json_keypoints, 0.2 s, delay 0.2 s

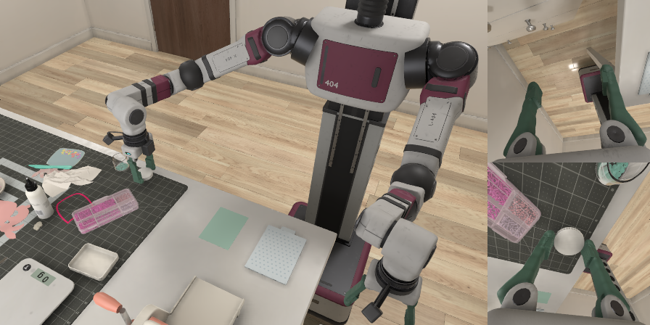R 409 -491 812, 0 -1 -100, -100 -7 0, 47. L 562 212 866, 0 0 -100, 0 -100 0, 100. Camera 988 136 1563, -66 -34 -67, -45 89 0
{"right": {"points": [409.2, -490.0, 931.6, 443.1, -488.3, 811.7, 375.9, -493.3, 811.6]}, "left": {"points": [562.2, 211.7, 986.5, 562.0, 151.9, 866.4, 562.2, 271.9, 866.6]}}

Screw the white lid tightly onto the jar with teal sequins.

{"right": {"points": [397.1, -555.7, 970.9, 425.0, -554.2, 850.9, 369.1, -558.3, 850.9]}, "left": {"points": [561.9, 211.8, 986.7, 561.7, 152.0, 866.7, 561.9, 272.0, 866.8]}}
